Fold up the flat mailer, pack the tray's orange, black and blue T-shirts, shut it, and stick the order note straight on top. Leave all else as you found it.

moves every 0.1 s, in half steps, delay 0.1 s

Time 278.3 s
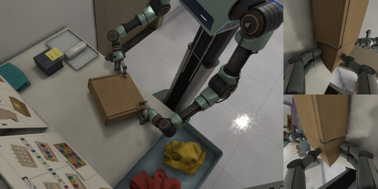C559 R502758437529558424460580545049t500466646i512533647m488532646e548684510 L531758382453558567485420559049t500534645i512468647m488467647e615684381

L501500502t500498500
R500500500501498497500i500500499 L498498501501500497500
R497496499505498492500 L497496499503500492500t500498501
R495494498508500488500 L495494498506500487500m500501500
R494494496508500486500t500503500 L493494498507500484500i500501500
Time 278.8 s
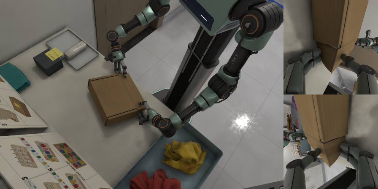C559 R502758436531558425463580547050t500466645i512533646m488532646e546684508 L531758382455558568482420557050t500534645i512467647m488467647e613684380

R494494496508500486500 L493494498507500484500
R495494498508500486500 L493496498507500484500
R495496498508500486500m500500501 L494496500508500486500t500497500
R495496498507500484500t500503500 L494496500508500486500
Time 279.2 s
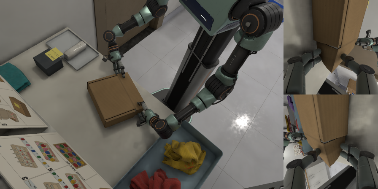C559 R501757436536559428470581551049t500466646i512533646m488532646e543684506 L530757381461559571475419553050t500534646i512467647m488467647e610683379

R497498497506500489500 L496498500504500488500
R499502498504500494500t500504499 L498500501498500490500m500501500
R502504499 L501502502495500493500
R502506499 L500504500494498496500
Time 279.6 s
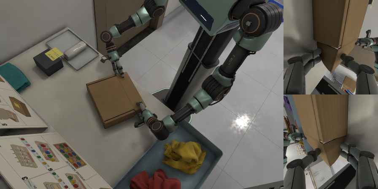C559 R500756435541559430476581554050t500466646i512533646m488532647e539683504 L529756381466560573468420551049t500534646i512468647m488468647e606683378

L500504500495498498500t500497499
R500504500500500500500 L500504500495500498500
Rt500506500
Lt500496500
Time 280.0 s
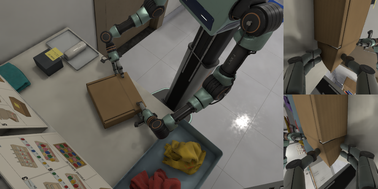C559 R500756435541558430476581554050t500465645i512533646m488532647e539683504 L529756380466562571467422553050t500535645i512468647m488468647e607683378

Rm500499500 Lt500495500
Rm500499499 L501502502497498497500
Rt500507499 L500500500492498497500
R502502499 L500500500490500495500t500495500
